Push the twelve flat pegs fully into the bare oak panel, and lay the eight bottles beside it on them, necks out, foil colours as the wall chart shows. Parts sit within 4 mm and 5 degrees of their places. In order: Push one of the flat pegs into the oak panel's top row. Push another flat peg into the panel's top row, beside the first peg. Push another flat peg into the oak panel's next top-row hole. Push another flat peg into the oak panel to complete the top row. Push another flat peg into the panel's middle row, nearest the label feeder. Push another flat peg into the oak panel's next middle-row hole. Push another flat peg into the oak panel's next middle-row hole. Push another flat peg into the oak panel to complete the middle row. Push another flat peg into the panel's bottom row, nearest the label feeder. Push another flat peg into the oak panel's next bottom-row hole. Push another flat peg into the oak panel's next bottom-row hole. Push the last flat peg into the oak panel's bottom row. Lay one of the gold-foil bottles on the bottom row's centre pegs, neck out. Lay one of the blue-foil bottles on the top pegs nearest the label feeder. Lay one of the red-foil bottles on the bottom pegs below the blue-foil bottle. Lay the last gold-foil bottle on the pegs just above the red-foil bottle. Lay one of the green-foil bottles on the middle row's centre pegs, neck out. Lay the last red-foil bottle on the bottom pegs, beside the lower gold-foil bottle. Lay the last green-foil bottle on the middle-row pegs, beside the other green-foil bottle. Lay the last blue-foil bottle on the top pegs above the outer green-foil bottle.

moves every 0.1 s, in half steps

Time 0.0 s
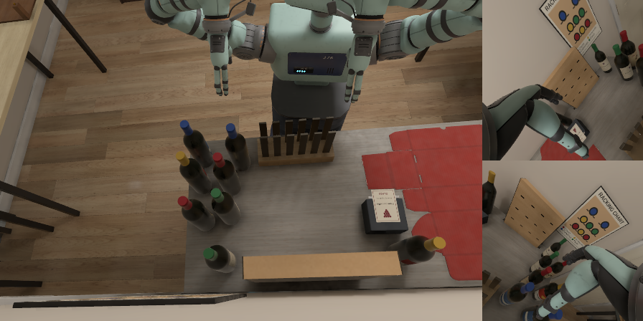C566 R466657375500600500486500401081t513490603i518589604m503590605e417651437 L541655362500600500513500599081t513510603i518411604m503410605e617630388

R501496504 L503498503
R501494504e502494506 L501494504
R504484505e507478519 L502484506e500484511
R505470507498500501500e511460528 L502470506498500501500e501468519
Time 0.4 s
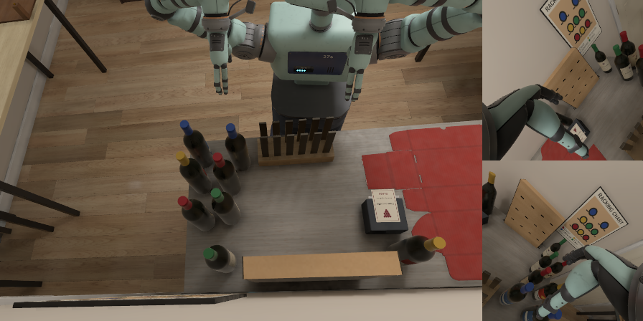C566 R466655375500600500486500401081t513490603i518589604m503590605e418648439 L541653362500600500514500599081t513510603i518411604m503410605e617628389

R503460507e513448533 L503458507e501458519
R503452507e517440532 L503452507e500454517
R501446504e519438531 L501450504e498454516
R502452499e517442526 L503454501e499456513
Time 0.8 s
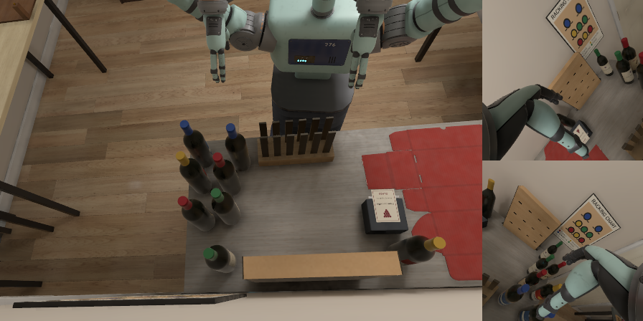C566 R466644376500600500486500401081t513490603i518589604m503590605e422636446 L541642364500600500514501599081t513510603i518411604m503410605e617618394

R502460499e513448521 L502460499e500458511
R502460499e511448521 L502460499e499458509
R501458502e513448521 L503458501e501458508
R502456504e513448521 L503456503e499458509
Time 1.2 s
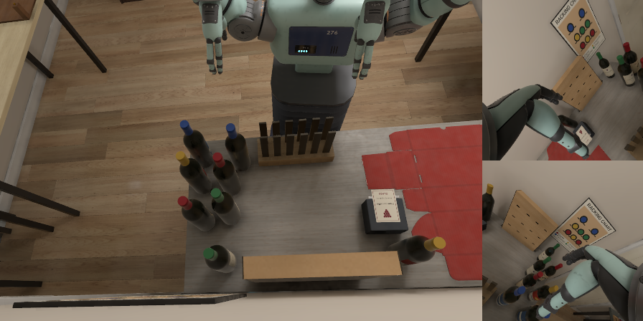C566 R466636376500600500486500401081t513490603i518589604m503590605e425624451 L541633363499600500514500599081t513510603i518411604m503410605e617609396

R503456503e514448518 L503458503e499458509
R503458501e513448516 L501458502e499458507
R503458501e512448514 L500460500e498458505
R500460500e512450514 L502460499e500458506
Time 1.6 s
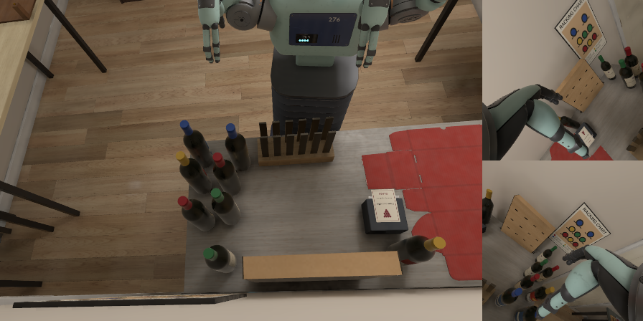C566 R466627376500600500486500401081t513490603i518589604m503590605e428612454 L541624363500600500514501599081t513510603i518411604m503410605e616599398

R500462500e512452514 L503462501e500460506
R503460501e512452513 L503460501e500460504
R503458501e513450512 L503458501500500500500e500458504
R503458501500500500500e514448514 L502460499e500458504
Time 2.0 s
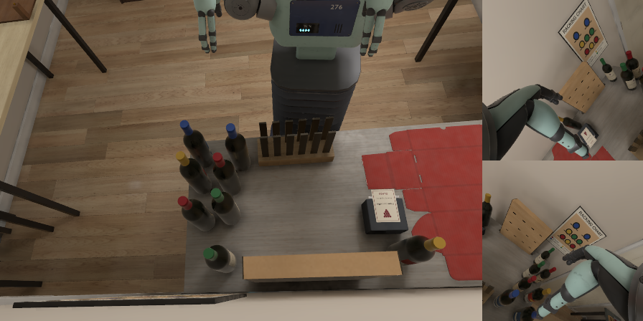C566 R466618375500600500486500401081t513490603i518589604m503590605e431601457 L541616363500600500514500599081t513510603i518411604m503410605e616590399

R501462502e514450514 L502464499e499460503
R503470501e509454511 L501470502e503462501
R503482501e508466510 L501482502e502472499
Re507484508
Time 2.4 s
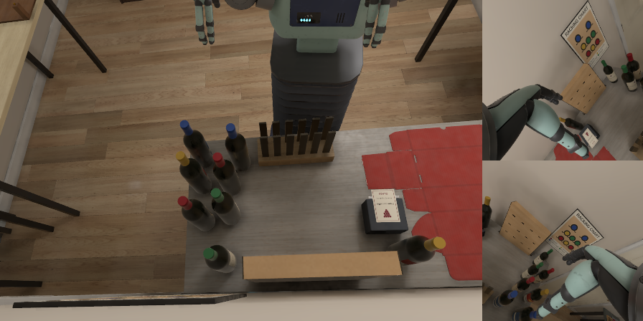C566 R466613375500600500486500401081t513490603i518589604m503590605e434591460 L541611363500600500513500599081t513510603i518411604m503410605e616582399

hold
hold
hold
hold
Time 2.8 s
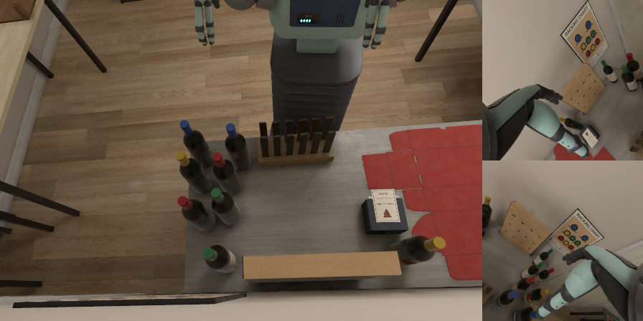C566 R466613375500600500486500401081t513490603i518589604m503590605e434591460 L541611362500600500514500599081t513510603i518411604m503410605e616582399

B500499500
B501493502
R501496502 B502482505
B502471509
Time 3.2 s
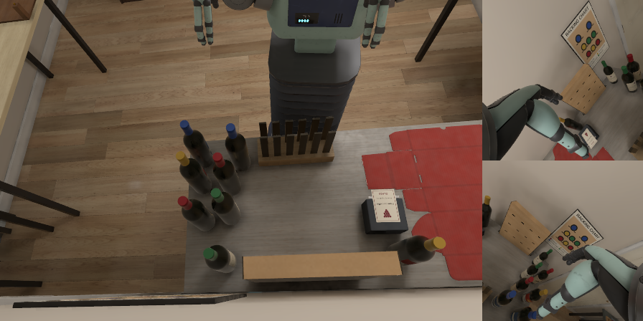C566 R464613374499600500487500401081t513490603i518589604m503590605e430591460 L539611363499600500512500599081t513510603i518411604m503410605e613582400

B503462512
L477496502501500497500 B504454514
B505446515
B506441517
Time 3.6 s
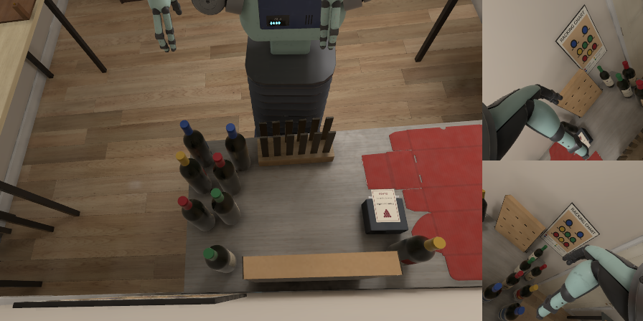C566 R442613372500600500492500400081t513490603i518589604m503590605e409591456 L518611364500600500508500600081t513510603i518411604m503410605e594582404

B506438518
B506437519
B506438518
B506441517
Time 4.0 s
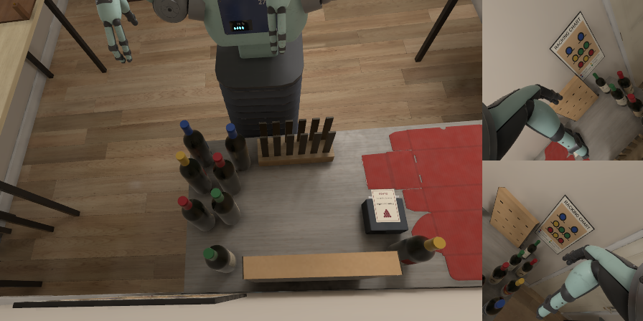C566 R419613368500600500497500400081t513490603i518589604m503590605e382590450 L495611364500600500502500600081t513510603i518411604m503410605e569582408

B505446516
B504453514
B503461511
B503470509
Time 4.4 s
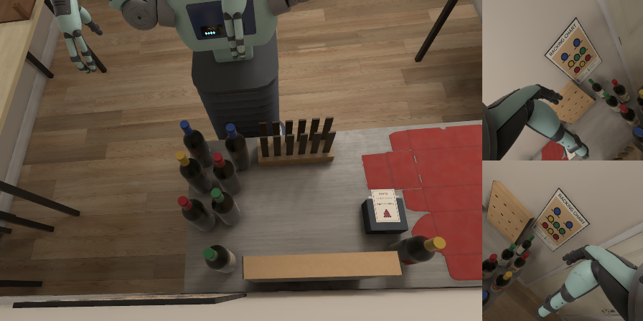C566 R401614364501600500502500400081t513490603i518589604m503590605e361590444 L477611363500600500498500600081t513510603i518411604m503410605e550582411

B502481506
B501492502
hold
hold
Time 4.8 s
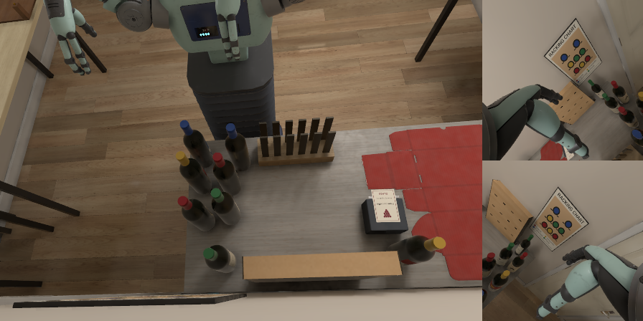C566 R401613363500600500502500400081t513490603i518589604m503590605e356590442 L477611362500600500498500600081t513510603i518411604m503410605e546583411

hold
L493496504
hold
hold
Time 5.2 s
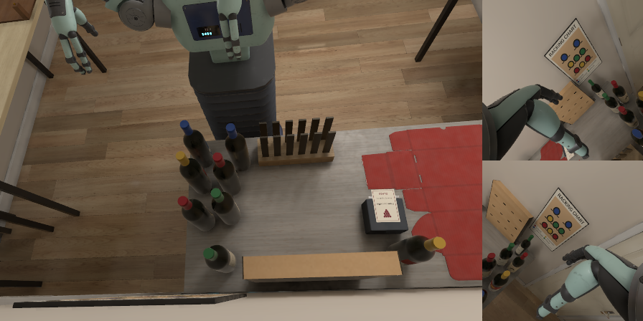C566 R400613363500600500502500400081t513490603i518589604m503590605e355591442 L476611363500600500498500600081t513510603i518411604m503410605e545582411

hold
hold
hold
hold
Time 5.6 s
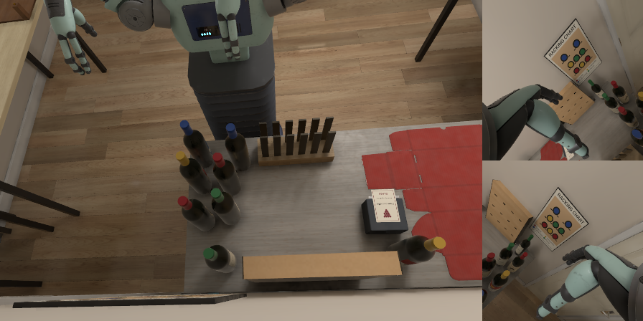C566 R400613363500600500502500400081t513490603i518589604m503590605e355591442 L476611362500600500498500600081t513510603i518411604m503410605e545582411

L504500501500502498500
L506504499503508495500
L511512495506516490500
L518522490509524484500
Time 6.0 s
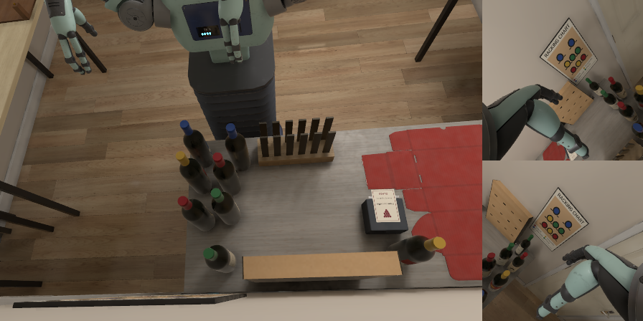C566 R400613363500600500502500400081t513490603i518589604m503590605e356590442 L478613362506600503507497600081t513510603i518411604m503410605e546584409

L529532485509534477500
L537540481513544475500
L545546479516552472500
L552552478515558468500
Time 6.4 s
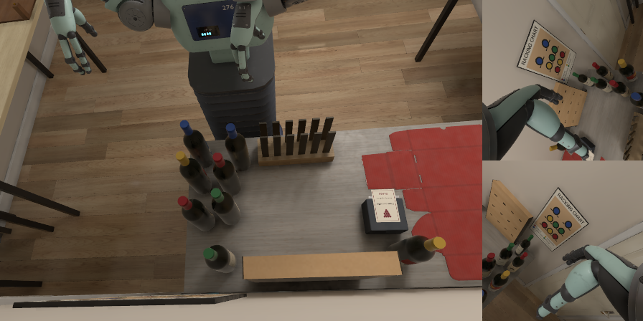C566 R400613363500600500502500400081t513490603i518589604m503590605e355591442 L487623357528596507539482590081t513510603i518411604m503410605e551591402

L556558477517566467500
L562562475517572467500
L566568475517578467500
L568572476518584469500
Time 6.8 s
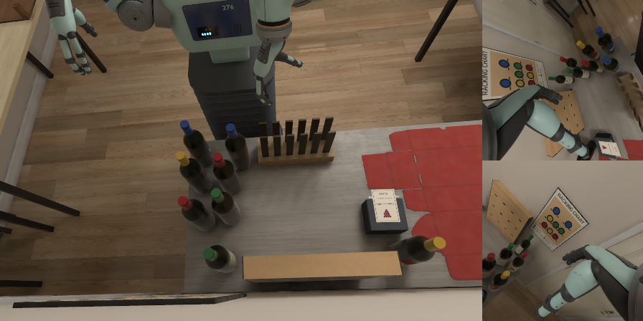C566 R400613363500600500502500400081t513490603i518589604m503590605e355591442 L502638350552585495574458552081t513510603i518411604m503410605e560604396

L571574478518586471500e540562489
L574576481516588474500
L571576486515590476500
L567578489515590478500
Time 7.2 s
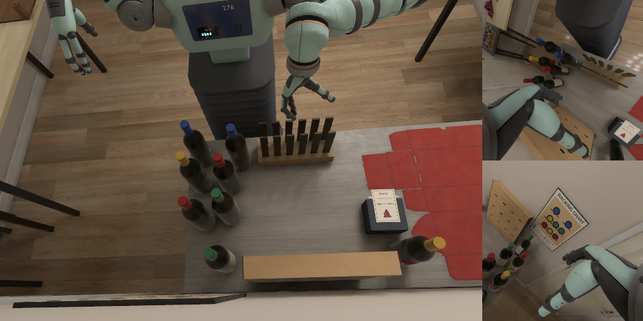C566 R400613363500600500502500400081t513490603i518589604m503590605e355591442 L518656345554577467579440491081t513510603i518411604m503410605e570619394

L562576492514586480500
L557572499513584485500
L552568504514580489500
L545564508512574489500
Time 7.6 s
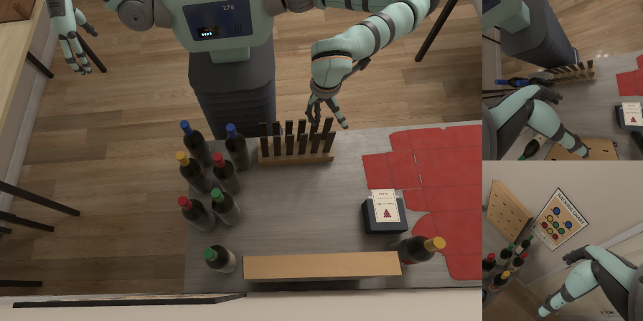C566 R401613363500600500502500400081t513490603i518589604m503590605e355591442 L530673344534577446551436442081t513510603i518411604m503410605e578631398

L540556511510568491500
L534550515511562493500
L528542516509554496500
L524534517508546498500
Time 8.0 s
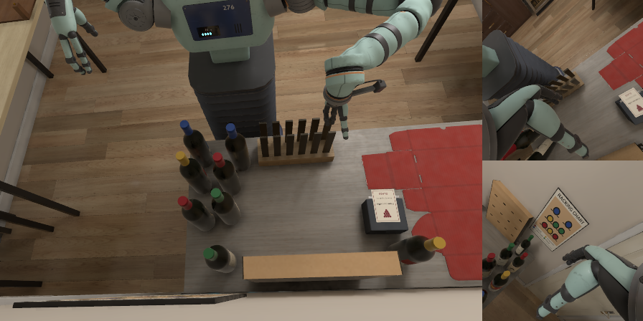C566 R401613363500600500502500400081t513490603i518589604m503590605e355591442 L537684346511580441516440422081t513510603i518411604m503410605e582638404

L518526514506536499500
L511518512504524499500
L506510509504514499500
L503502505501506498500
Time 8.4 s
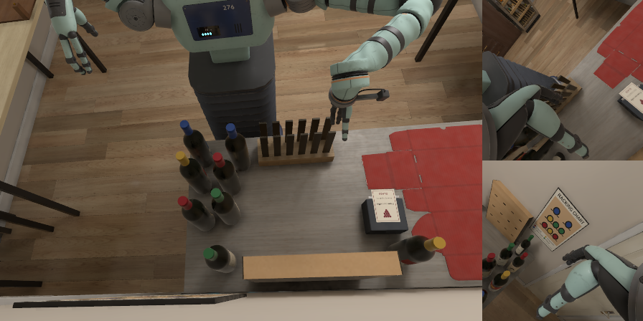C566 R401613363500600500502500400081t513490603i518589604m503590605e356591442 L539688348501582443503443418081t513510603i518411604m503410605e584641407

hold
L499496502500500500500
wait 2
L499496502
hold
L497494505
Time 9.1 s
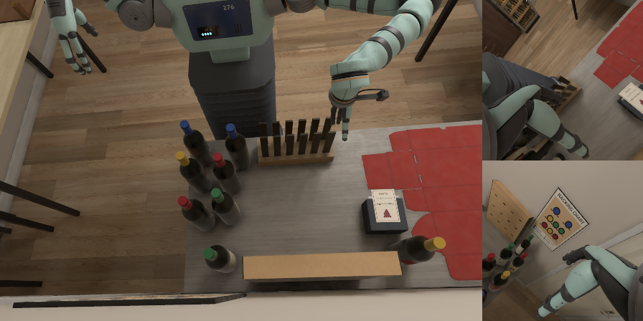C566 R401613363500600500502500400081t513490603i518589604m503590605e356591442 L539688348502582443502443418081t513510603i518411604m503410605e584641407

L497492505
hold
hold
hold
L501522520502502501500t500495501i500505501m500506500
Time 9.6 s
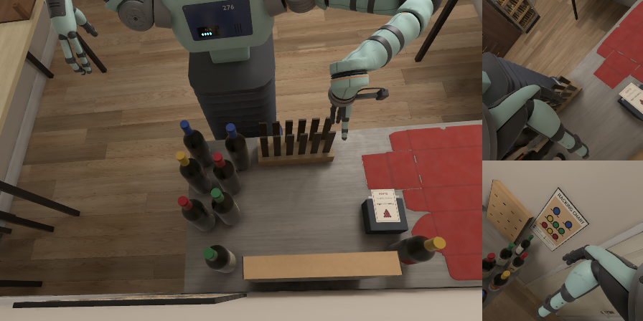C566 R401613363500600500502500400081t513490603i518589604m503590605e356591442 L539688348502582443502443418081t513510603i518411604m503410605e584640407

L501548539506502501500t500489501i500511501m500511500
L502566545515504503500t500489501i500512501m500512500
L504578542526506504500t500488500i500511500m500512500
L503578538531504503500t500489500i500511500m500512500
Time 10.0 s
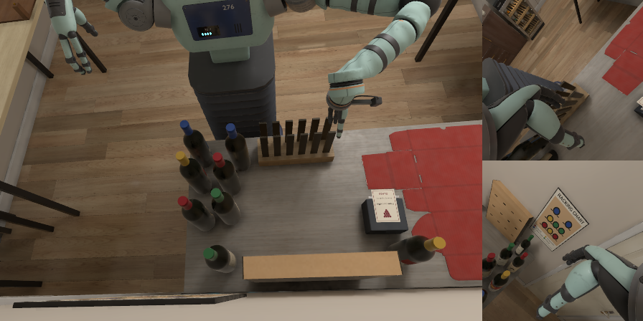C566 R401613363500600500502500400081t513490603i518589604m503590605e356591442 L539703357498588453501453412061t513498605i518425606m503424605e586646409

L504572534533502503500t500488500i500511500m500512500
L503562530535500500500t500488500i500511500m500512500
L504552528534498498500t500489500m500507500
L504544526534498496500t500497500i500506500m500505500
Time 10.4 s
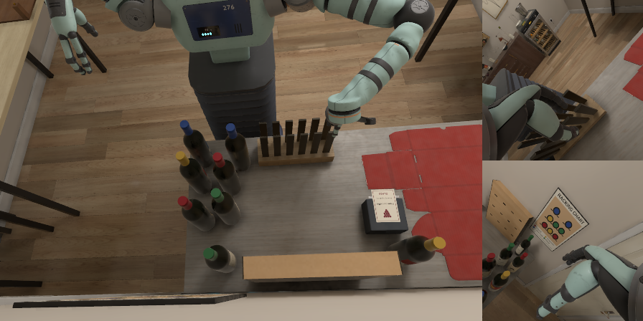C566 R401613363500600500502500400081t513490603i518589604m503590605e356591442 L540718365497597477501478403034t513484605i518438606m504438605e584653404

L505536523532498497500t500497500m500503500
L510524516526498498500t500498499i500503499m500501499
L513512511520498497500t500491498i500506498m500503499
L508504508512500497500t500499500i500501500m500501500
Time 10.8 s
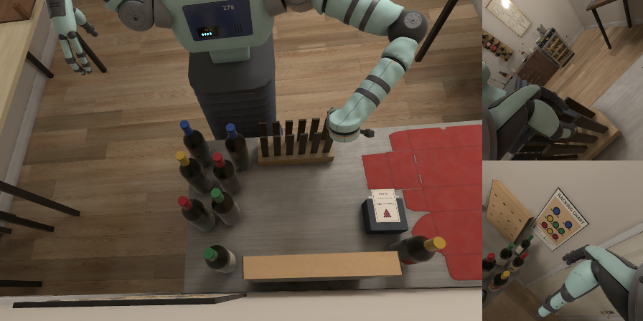C566 R401613363500600500502500400081t513490603i518589604m503590605e356591442 L543724369499600499502499400025t513479604i518443605m504441605e581657400

Lt500496499i500503500m500502500
Lt500503501i500497501m500500501
hold
L499500502
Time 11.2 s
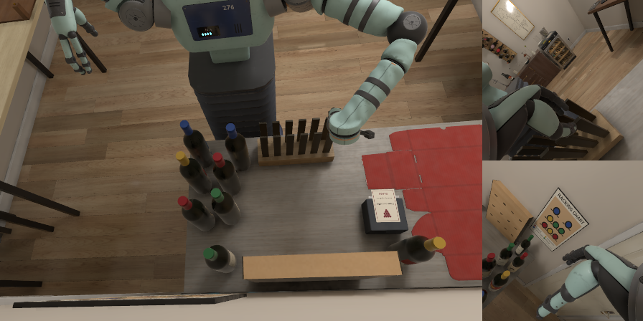C566 R401613363500600500502500400081t513490603i518589604m503590605e356591442 L543725369500600500502500400025t513480604i518442605m504442606e581657399

L499520502t500501500i500499500
L500542502
L500554500
L500556502
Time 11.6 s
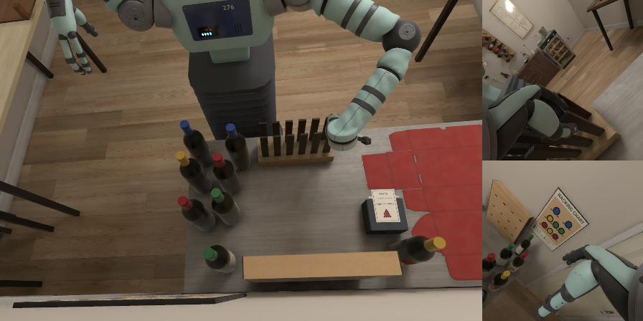C566 R401613363500600500502500400081t513490603i518589604m503590605e356591442 L543735369500600501502501400026t513480604i518441605m504442606e580663399

L499550502
L499538502
L499518502
hold
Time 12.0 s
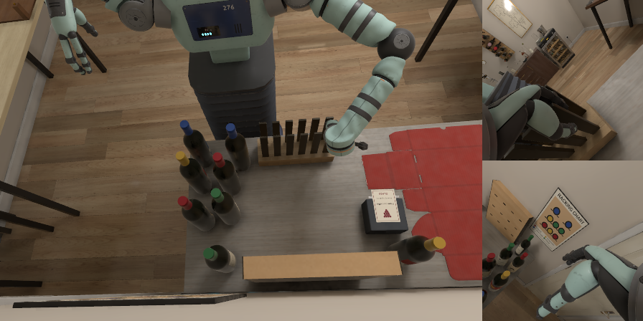C566 R401613363500600500502500400081t513490603i518589604m503590605e356591442 L543742369500600500502500400026t513480604i518441605m504442606e578669398

hold
Lt500498500i500503500m500503500
Lt500495500i500505500m500506500
Li500505500
Lt500496500i500505500m500506500
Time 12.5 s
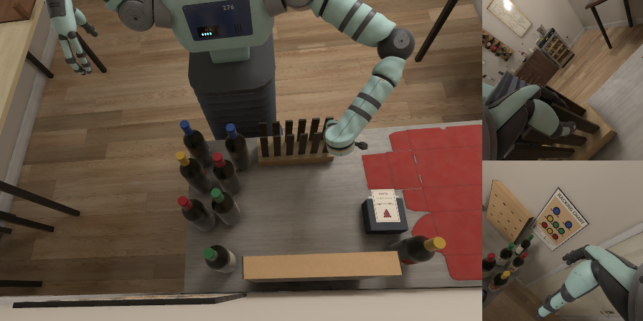C566 R401613363500600500502500400081t513490603i518589604m503590605e356591442 L543742369500600500502500400018t513476604i518445605m504446606e578669399

Lt500496500i500505500m500506500
Lt500496500i500505500m500506500
Lt500496500i500506500m500506499
Lt500496500i500506500m500506499
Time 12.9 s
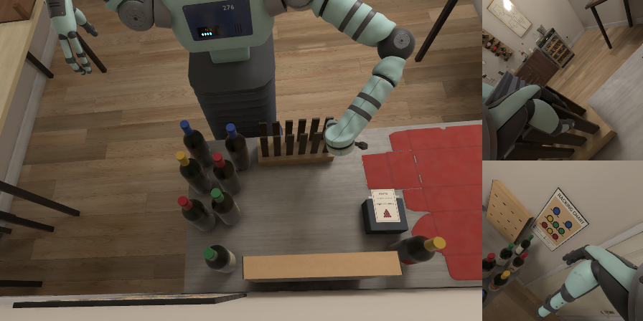C566 R401613363500600500502500400081t513490603i518589604m503590605e356591442 L543742369500600500502500400008t513472604i518451606m504453606e578669399

Lt500499500i500506500m500501500
L499498502t500498499i500502499m500501499
L499494502t500495499i500502499m500501499
L500474502
